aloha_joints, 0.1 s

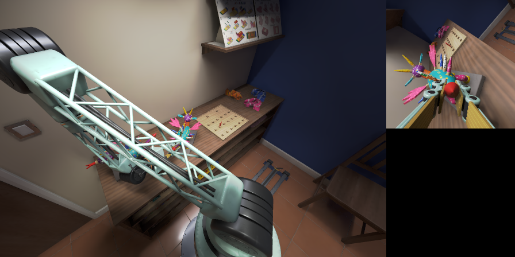R joints -27 58 143 86 -65 -89, 536 -89 139, 32 -85 -41, -49 23 -84, 20. Torso joints 220. Camera 44 159 832, 56 -45 -70, -63 -78 0
[-0.464, 1.013, 2.500, 1.508, -1.137, -1.548, 0.12, 0.220]

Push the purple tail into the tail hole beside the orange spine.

[-0.453, 1.018, 2.496, 1.499, -1.141, -1.548, 0.00, 0.220]
